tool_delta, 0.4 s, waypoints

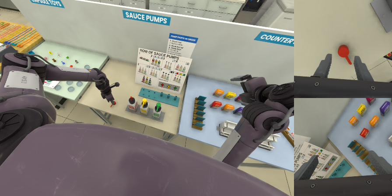R 412 394 260, 20 77 61, 44 49 -75, 110. L -281 746 409, 0 100 0, 48 0 -88, 48. Base. Camera 1585, 0 87 50, 100 0 0

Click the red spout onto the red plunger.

R500500499500500500500 L504502543500500500500 B500500500
